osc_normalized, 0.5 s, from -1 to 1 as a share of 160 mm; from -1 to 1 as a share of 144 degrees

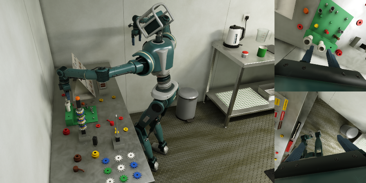R 345 -233 352, 0 0 -100, 0 -100 0, 110. L 472 570 188, 0 0 -100, -85 53 0, 43. Base. Camera -648 1525 1157, 41 -72 -56, -87 -49 0

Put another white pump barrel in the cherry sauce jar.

[0.000, 0.000, 0.000, 0.000, 0.000, 0.000, -1.00, -0.004, 0.071, -0.031, 0.000, 0.000, 0.000, 0.21, 0.000, 0.000, 0.000]
